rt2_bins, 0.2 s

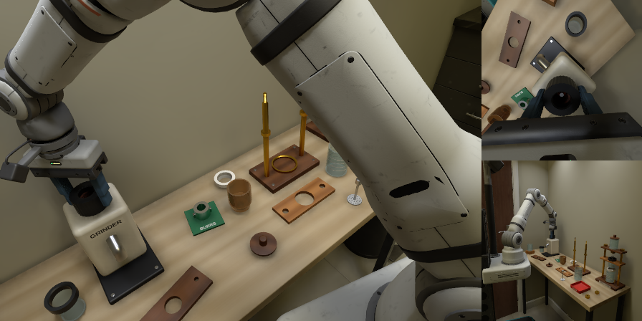R 473 416 194, -1 0 -100, 47 88 0, 58. Camera -11 274 608, 72 -24 -65, -37 -92 -7

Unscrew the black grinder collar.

0 128 128 128 127 128 213 144
